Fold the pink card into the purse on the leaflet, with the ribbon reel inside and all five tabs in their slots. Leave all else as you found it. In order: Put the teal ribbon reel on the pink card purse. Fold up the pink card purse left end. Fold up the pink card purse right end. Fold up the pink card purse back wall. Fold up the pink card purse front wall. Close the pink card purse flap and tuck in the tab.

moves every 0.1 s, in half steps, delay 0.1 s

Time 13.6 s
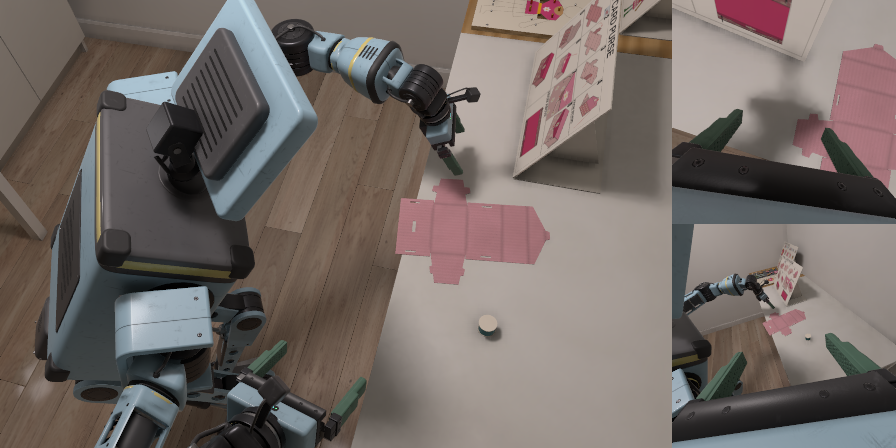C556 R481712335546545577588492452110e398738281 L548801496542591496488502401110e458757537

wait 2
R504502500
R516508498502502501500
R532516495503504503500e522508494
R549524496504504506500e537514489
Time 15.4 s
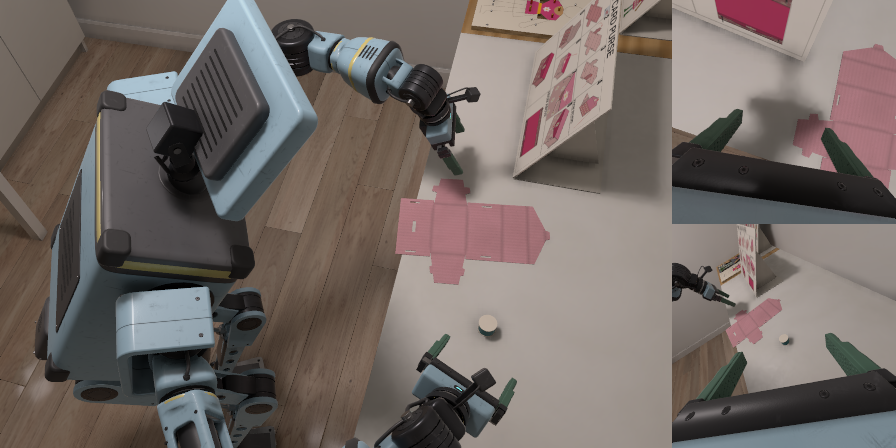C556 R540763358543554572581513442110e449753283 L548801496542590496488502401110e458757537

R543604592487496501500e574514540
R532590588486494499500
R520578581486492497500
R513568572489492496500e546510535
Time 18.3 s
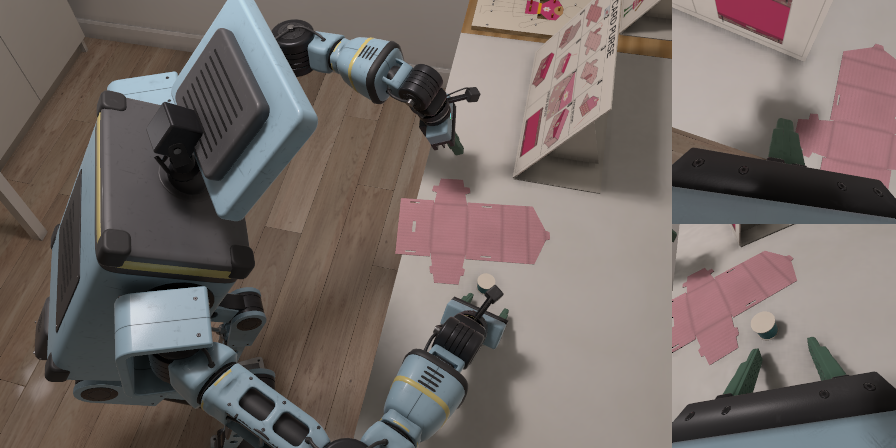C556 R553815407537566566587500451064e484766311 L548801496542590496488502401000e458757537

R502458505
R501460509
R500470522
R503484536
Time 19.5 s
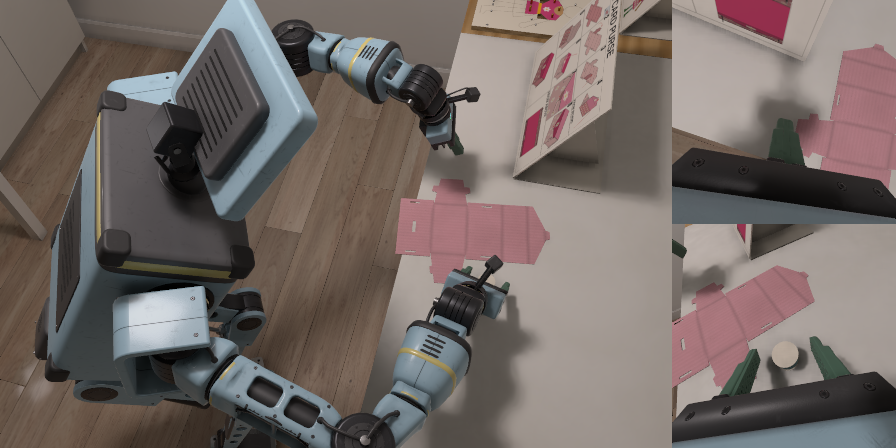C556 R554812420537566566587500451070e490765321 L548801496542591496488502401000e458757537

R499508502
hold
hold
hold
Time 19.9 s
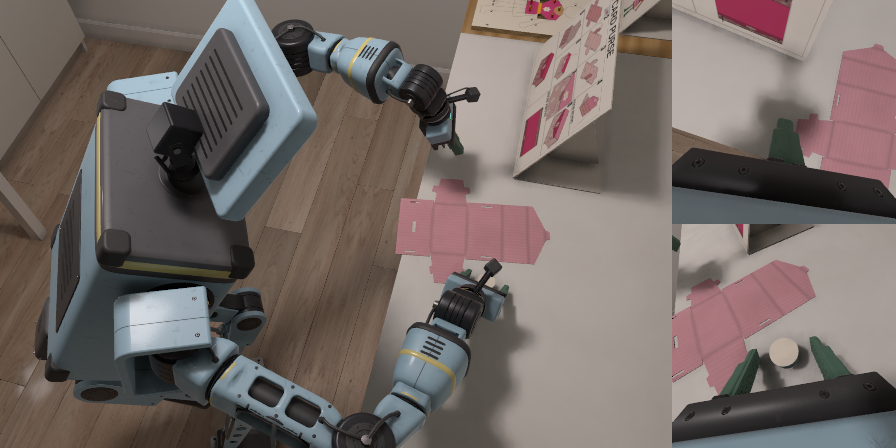C556 R554815421537566566587500451070e490767321 L548801496542590496488502401000e458757537

R501500498500500500460
R500500500500500500460
R500500500500500500460e502492501
R500500500500500500460
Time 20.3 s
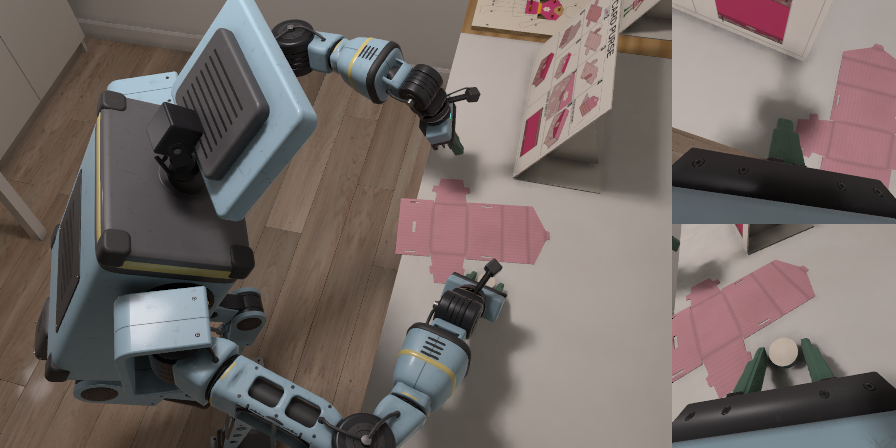C556 R554815421537566566587500451040e490767321 L548801496542590496488502401000e458757537

R500500500500500500465
hold
R499492502
R497478507
R493468517
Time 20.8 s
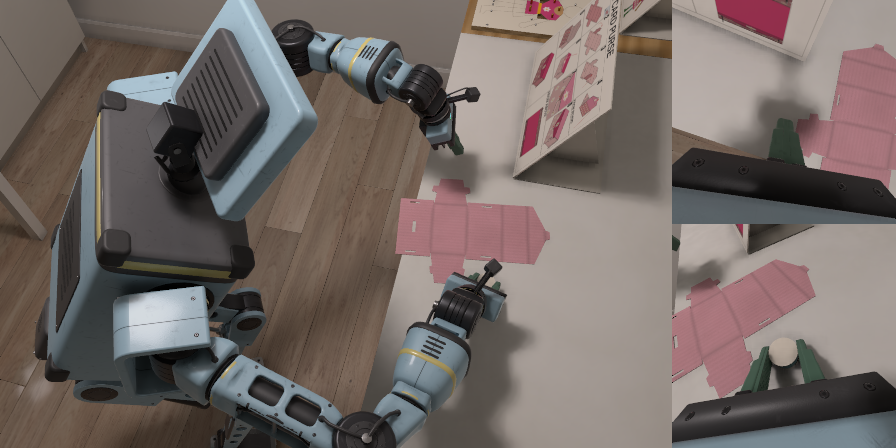C556 R554814421537566566587500451034e490765321 L548801496542591496488502401000e458757537

R490470524
R490480524500498500500
R493490519500492500500
R489496523500486500500 L501504498501500503500
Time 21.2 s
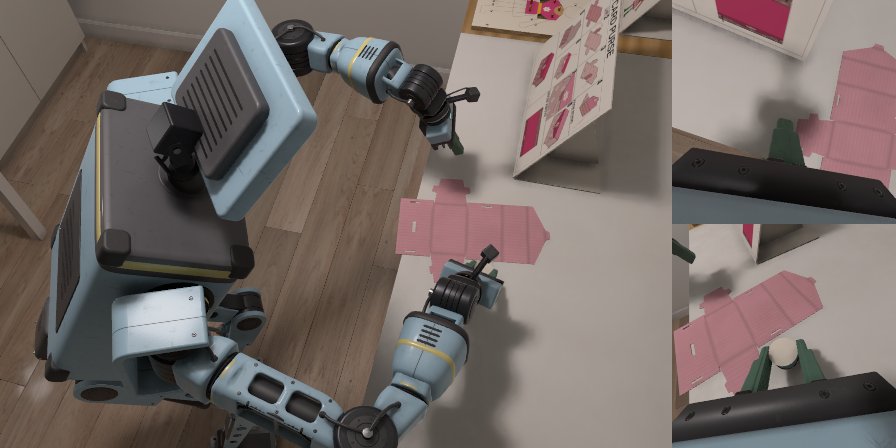C556 R552808425537566566587500451034e492763323 L548801496542590496488502401000e458757537

R483500536500484500500 L499508497503500510500
R476504551500480500500 L497514497502500516500
R471504564500474500500 L498520495504500523500
R469502567500472500500 L497524492504500527500
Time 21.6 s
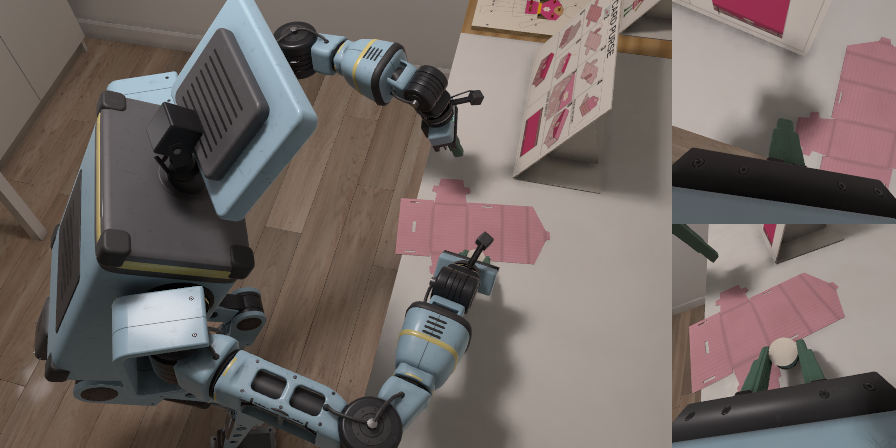C556 R548808433528566570593500463034e494764327 L548803496536593497488502401000e460757534

R472500560500476500500e515504543 L495524491504500527500
R475502546500480500500e512502535 L494522493505500526500
R482500536502484501500 L495518496505500521500
R487502527502488501500 L497516497502500518500
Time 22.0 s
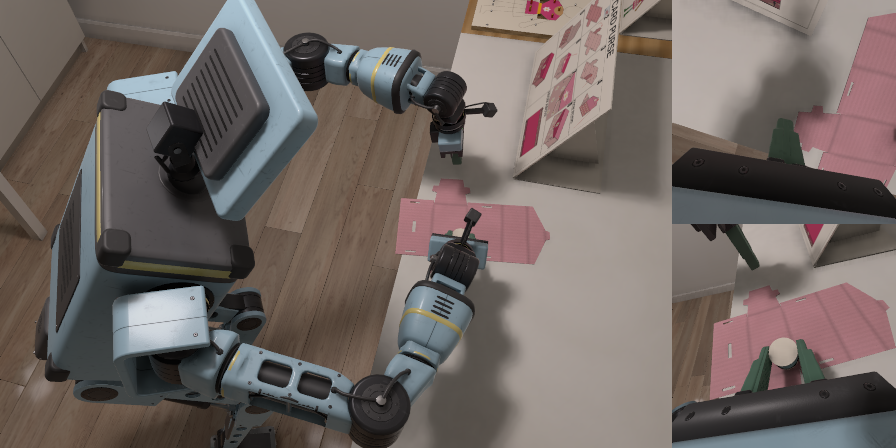C556 R541808446515566574598500480034e497766337 L547808494517599500488502401000e466757524

R489504522500492500500 L497520497502500516500
R490510520 L497526497504500512500
R491518522500498500500 L499528497503500510500
R493522519 L500524500501500509500
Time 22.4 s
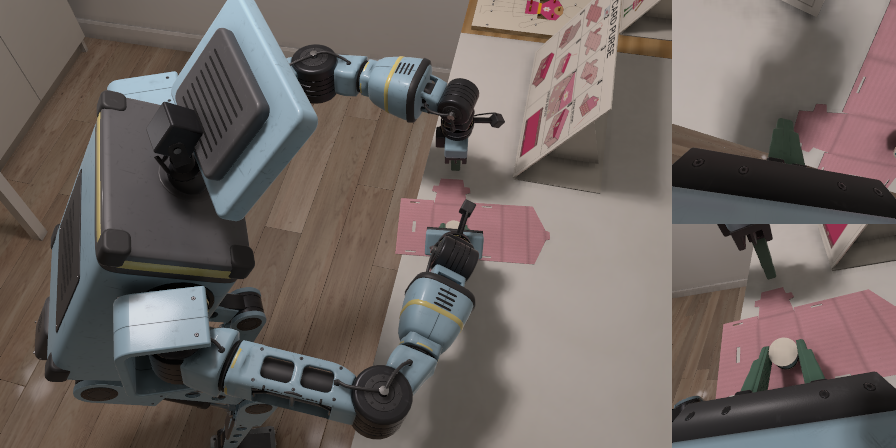C556 R539810451510566575599500487034e498767341 L546812493505600502487502401000e470758516

R496518511 L500518500500500506500
R496514505 L499512497
R497512501 L498510499
R500508500 L500508500
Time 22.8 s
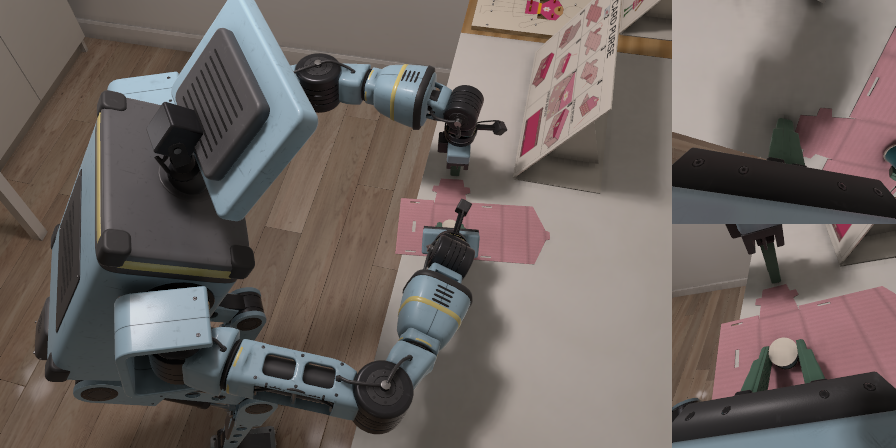C556 R537814454509566575599501487034e498770343 L546816493500600502487502401000e471760512

hold
hold
R500512500 L499504502
R500518500 L500500500
R500520500 L498500495
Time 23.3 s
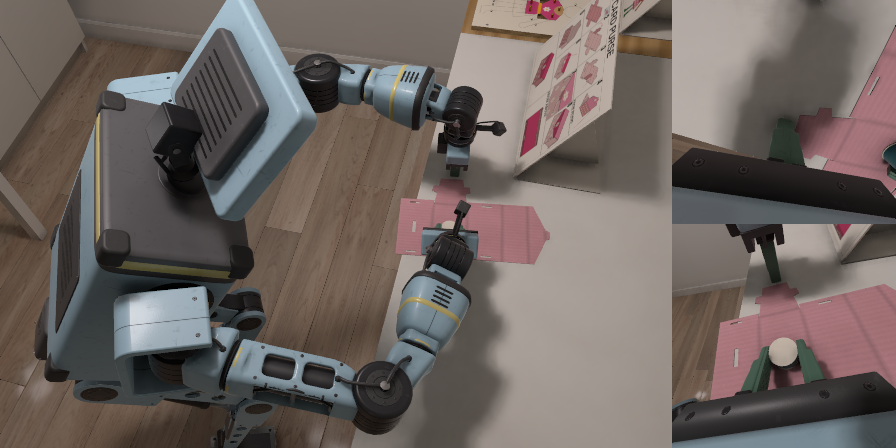C556 R537814454509565575599500487035e498770343 L546817493500600502487502401000e471760512

L498500488
L501502486
L501502486
L500498489
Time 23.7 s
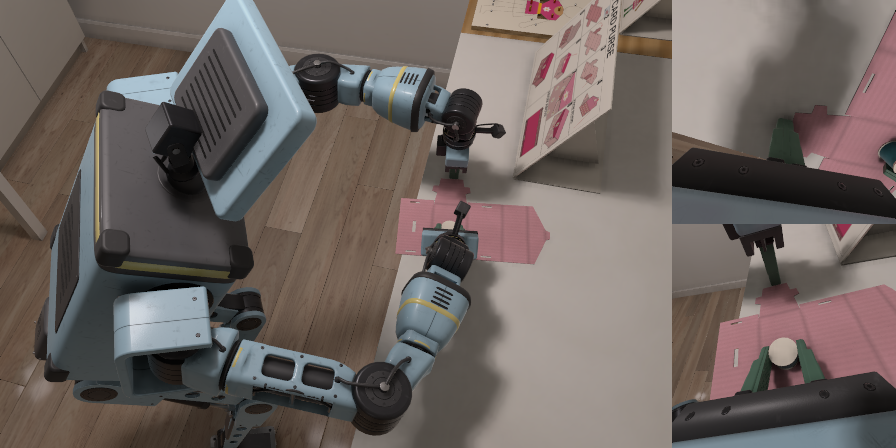C556 R537814454510565576599500487034e498771343 L545817491500600502487502401000e471760512

L500494489
L500490489
L500488489
L501486487
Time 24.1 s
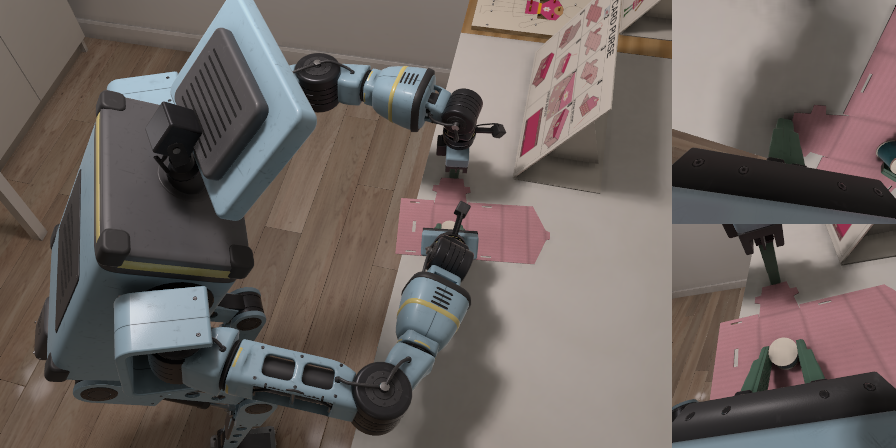C556 R537814454510565576599500487034e498771343 L545815491500600503488503401000e471760512

L501484487
L500480485
L501478481
L501476477497502492500
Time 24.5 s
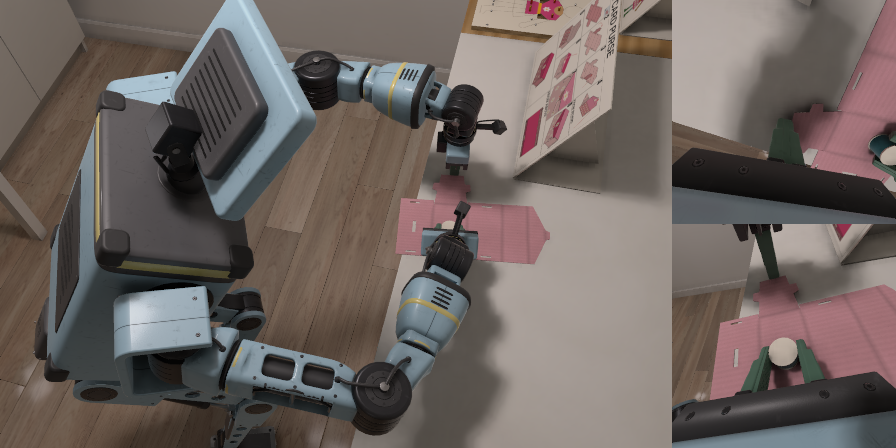C556 R537814454510565576599500487034e498771343 L545811490500600503488503401000e472758512

L501474475495502485500
L501474470494502476500
L502476467494502472500
L502478462493502469500
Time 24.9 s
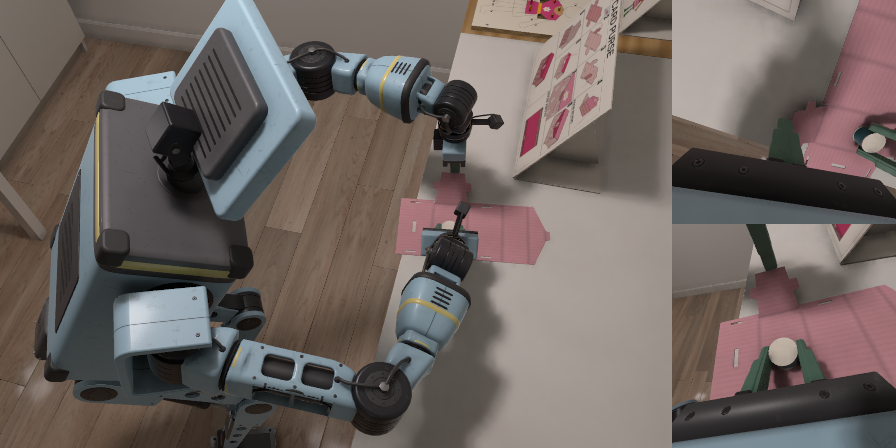C556 R537814454510565576599500487034e498771343 L545805486511599502487504401000e469755518

L501482460492500467500
L499484463494500467500
L499484470493502469540
L501480486493502469540e476496538
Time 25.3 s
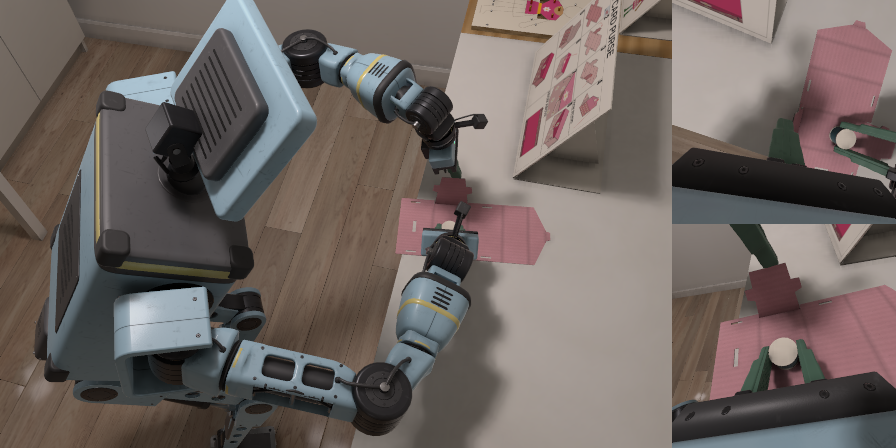C556 R537814454510564576599500487034e498771343 L545800478535594498487503401000e465755526

L506476502493500469540
L509488506493500469540
L509512504493500469540
L509530506493500469529
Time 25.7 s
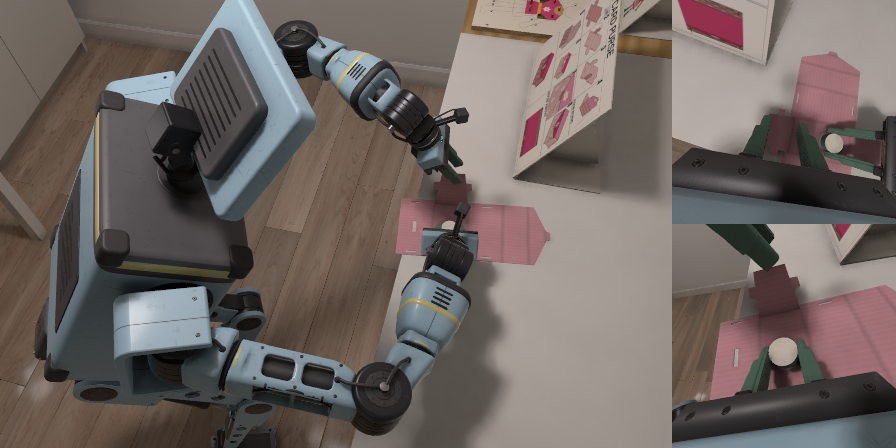C556 R537814454510564576599500487034e498771343 L545796477556583494487502401043e460756534

L503538508494500472500
L500540504497500481500
L500534496
L500514485
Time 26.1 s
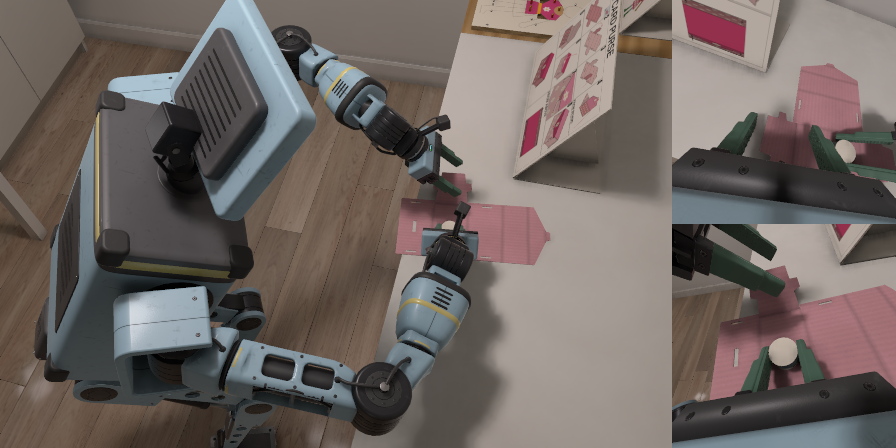C556 R537814454510564576599500487034e498771343 L546804478571570491487501401072e455764539

L498496478
L498484478
L499480476
L498478473e514484486
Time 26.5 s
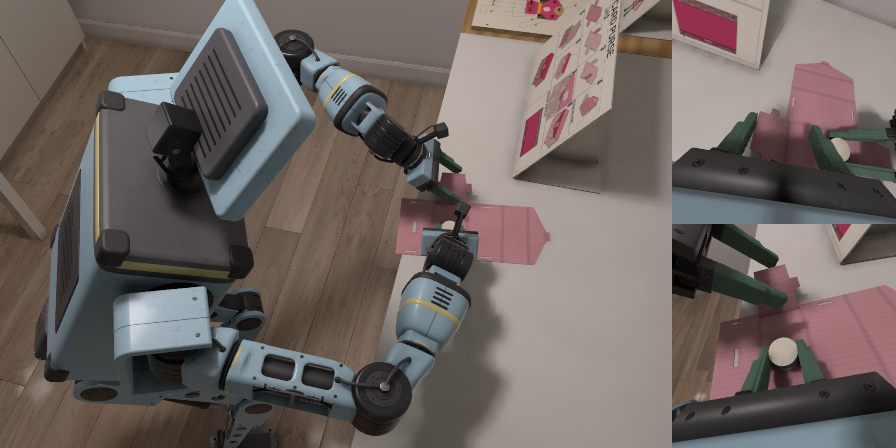C556 R537814454510564576599500487034e498771343 L545804474571570491487501401072e456765537

L498480471500500500460e515484484
L501496487500500500460
L502512505500500500460
L502516512499500502460
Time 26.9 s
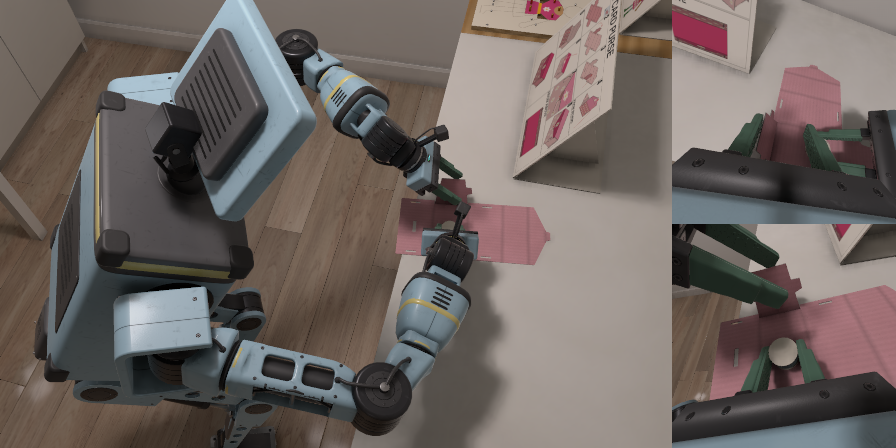C556 R537814454510564576599500487034e498771343 L545800469571570492488501401050e459762535

L502514507499500502464
R499512502
R499504502
R499502502 L502506501500500500500
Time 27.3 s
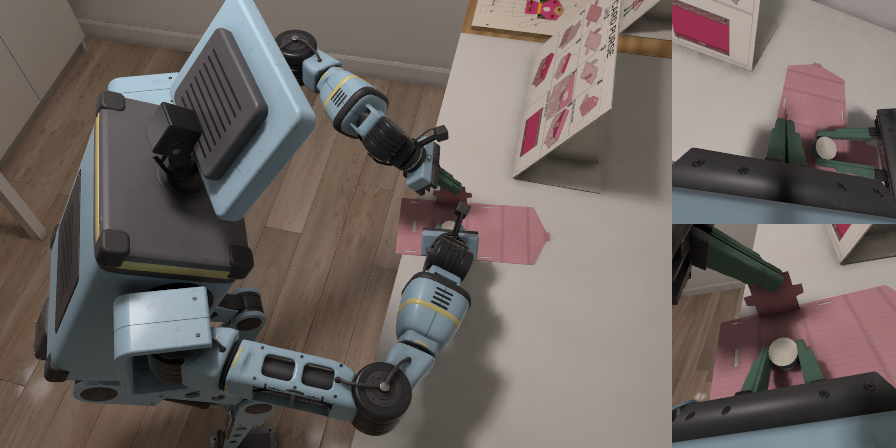C556 R537814454510565576599500487034e498771343 L545802470571570491487501401001e458763536

hold
hold
R500502500
R500502500500500500525
hold
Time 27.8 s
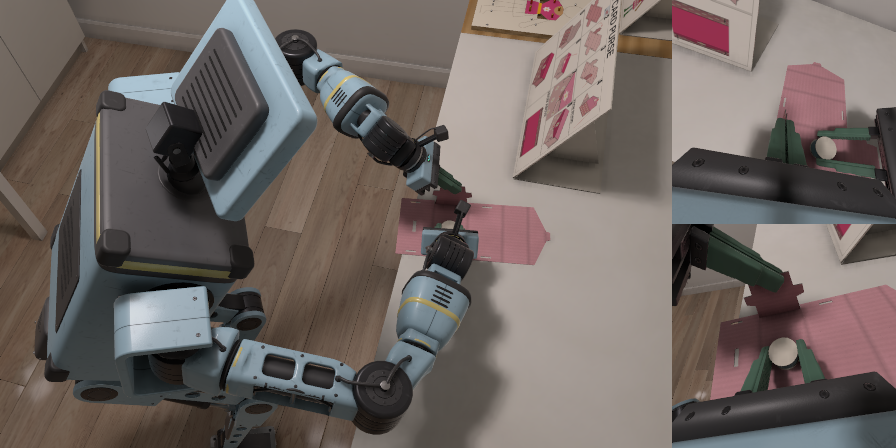C556 R537814454509565575599500487034e498770343 L545802470571570491487501401001e458763536

hold
hold
R501498498
R500490489
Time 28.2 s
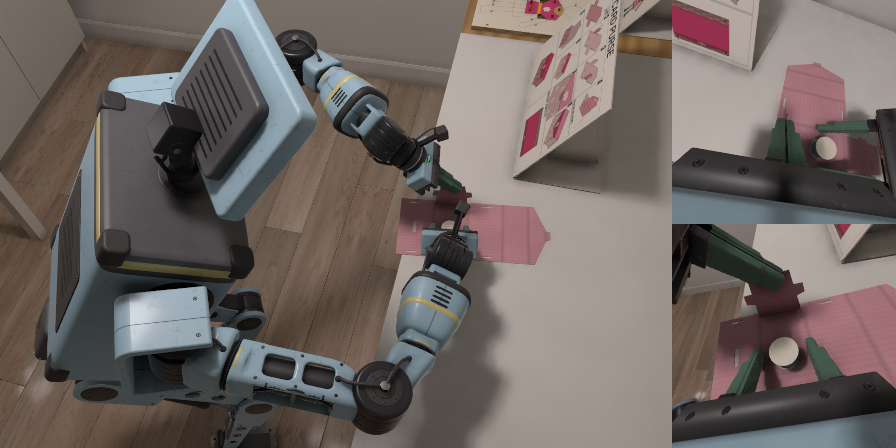C556 R537815454510565575599500487059e498770343 L545802470571570491487501401001e458763536

R498480478
R497472464
R494468455500500500460
R492478445504500500460
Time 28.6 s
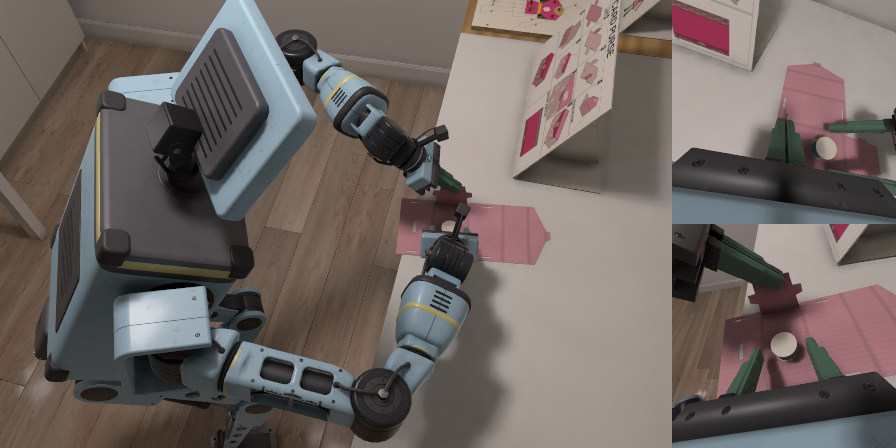C556 R537811449510565575599500487059e497768338 L545802470571570491487501401001e458763536

R489492440511500500460
R491504436513500499460
R492506439513500499470
R491506447512500498500
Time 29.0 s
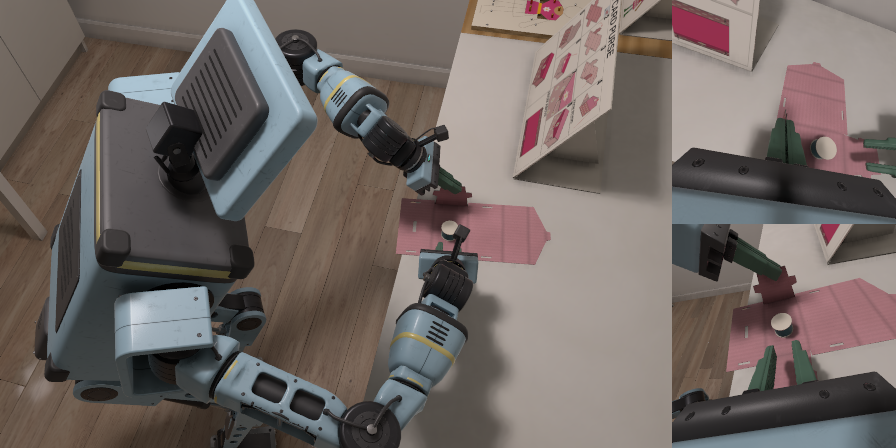C556 R535808436511560579599500487016e491769325 L545802470571570491487501401001e458763536

R492506456509500499500
R495510464507498498500e478508470
R497514471506498500500
R496520477
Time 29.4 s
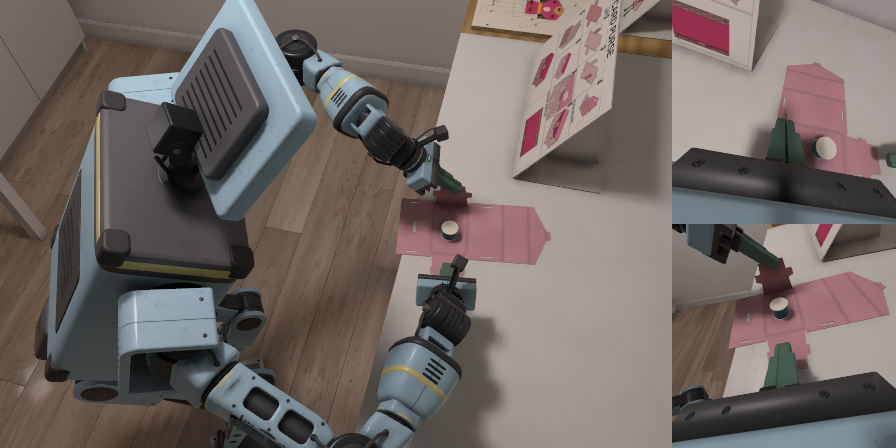C556 R533809426511554583599500487000e485773315 L545802470571570491487501401001e458763536

R497526481
R499522487
R501518492
R501514498
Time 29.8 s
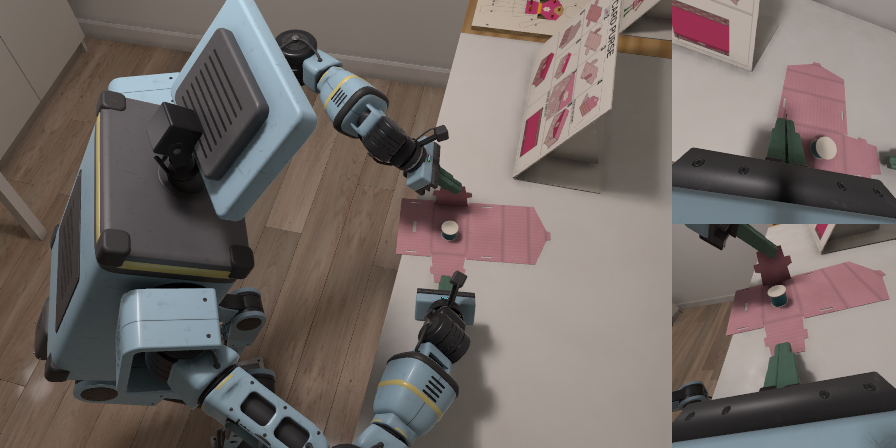C556 R533814421510553584599501487000e482775312 L545802470571570491487501401001e458763536

R500512500
hold
hold
hold
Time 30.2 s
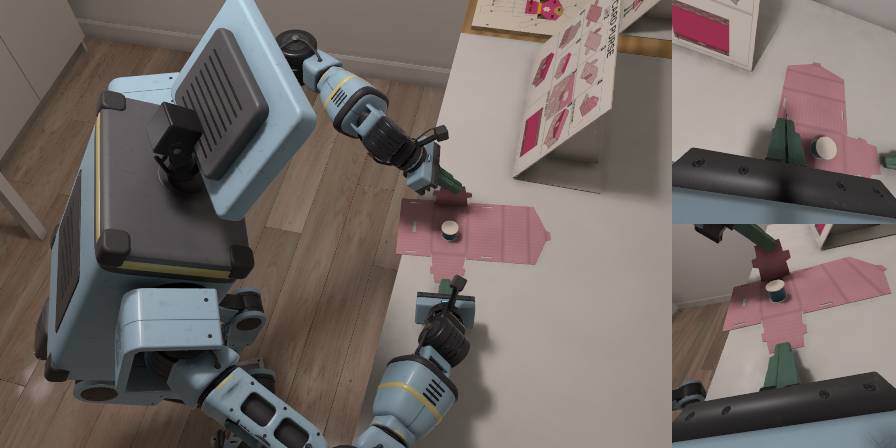C556 R533816421510553584599501487000e482776312 L545802470571570491487501401001e458763536

hold
R503500499 L500508500
R504498500 L500510500
R505496504
R504498510
R503502514
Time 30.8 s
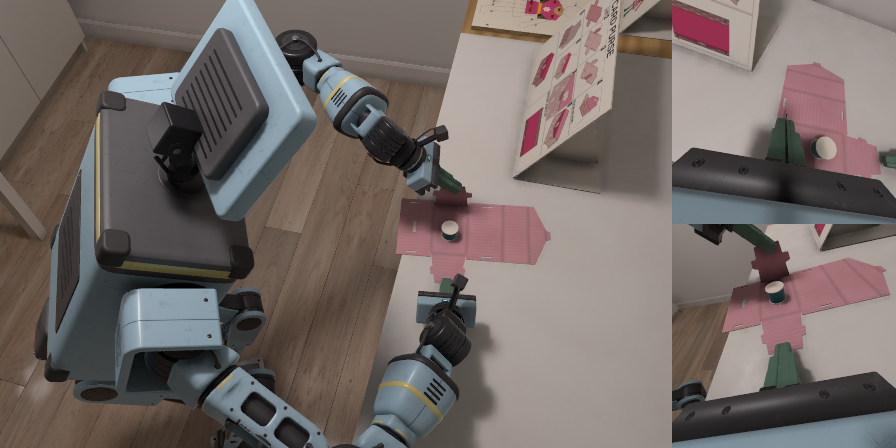C556 R533815421510553584599501487000e482776313 L545802470571570491487501401001e458763536

R503502514
R503498508
R502494505
R501490503500502500500
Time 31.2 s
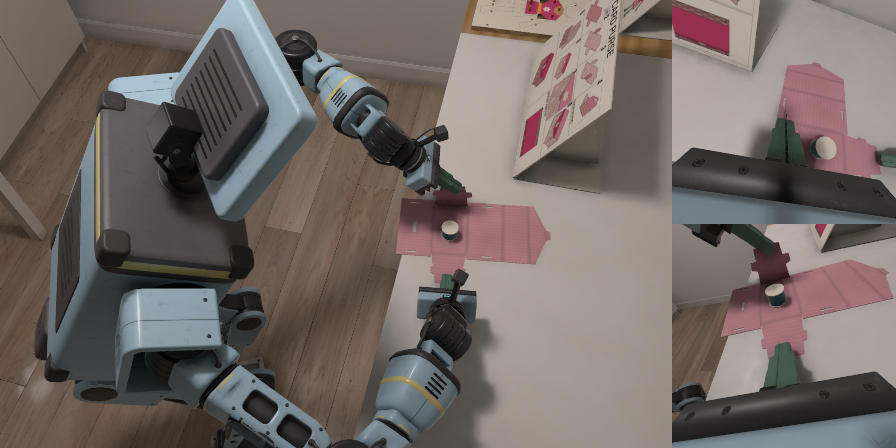C556 R534815424510553584599501487000e484776314 L545802470571570491487501401001e458763536

R499486502
R501482503
R503478503
R503474508
